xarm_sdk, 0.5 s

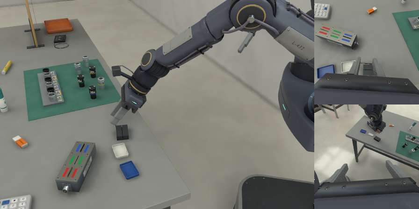R 393 -58 260, 44 60 -67, 88 -45 17, 110. L 713 225 91, 57 19 -80, 32 -95 0, 34. Camera 414 952 641, 18 -82 -55, -98 -21 0
right.set_servo_cartesian([392.7, -57.9, 260.2, 166.1, -46.5, 72.9])
right.set_gripper_position(850)
left.set_servo_cartesian([712.7, 225.4, 90.9, -179.9, -36.9, 18.7])
left.set_gripper_position(262)

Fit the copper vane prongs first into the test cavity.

right.set_servo_cartesian([392.8, -57.1, 260.1, 166.0, -46.5, 72.9])
left.set_servo_cartesian([748.0, 321.1, 109.9, -179.8, -37.0, 10.0])
left.set_gripper_position(179)
